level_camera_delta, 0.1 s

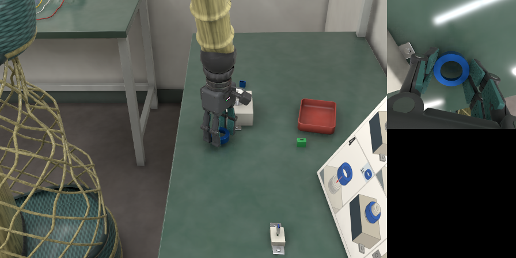R 39 732 952, 0 100 -1, -65 0 -76, 53. Base. Camera 764, -3 60 80, 100 4 0

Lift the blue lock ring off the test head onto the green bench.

R500511500500500500489 B500500500
